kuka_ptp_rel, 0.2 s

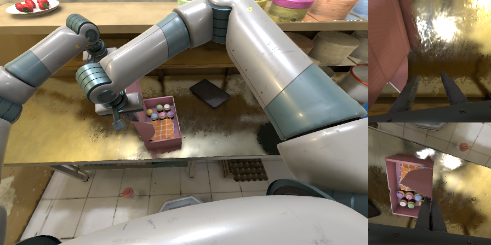R joints 104 -2 -102 111 81 -83 114, 497 117 218, 33 -3 -94, 1 100 -3, 3. L joints 79 32 -68 85 -113 92 -132, 759 200 229, 29 -3 -96, 1 100 -3, 57. Torso joints 767. Base. Head -12 54. Camera 129 -13 662, 57 -12 -82, -20 -98 0

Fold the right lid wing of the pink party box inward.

R: PTP_REL {A1 0.73, A2 -0.24, A3 -0.39, A4 0.25, A5 0.50, A6 0.59, A7 0.42}
R: GRIP(3.4)
L: PTP_REL {A1 0.26, A2 -1.10, A3 -0.23, A4 -1.68, A5 -0.19, A6 -0.35, A7 -0.48}
SET_torso({t1 -1.3})
